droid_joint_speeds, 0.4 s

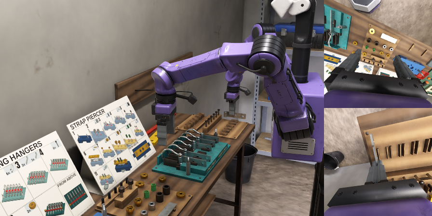R joints 154 34 -44 103 5 -40 -27, 331 -592 55, 0 0 -100, 20 98 0, 3. L joints 163 29 14 103 -10 -82 44, 480 283 261, 0 0 -100, 0 100 0, 94. Torso joints 719. Base. Camera 177 1411 759, 26 -91 -32, -96 -26 -2

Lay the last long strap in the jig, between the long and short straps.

[0.21, -0.56, 0.05, 0.39, 0.29, -0.17, 0.12, 1.00, -0.01, 0.00, 0.00, -0.01, 0.00, 0.01, 0.00, 0.00, 0.002, 0.000, 0.000, 0.000]
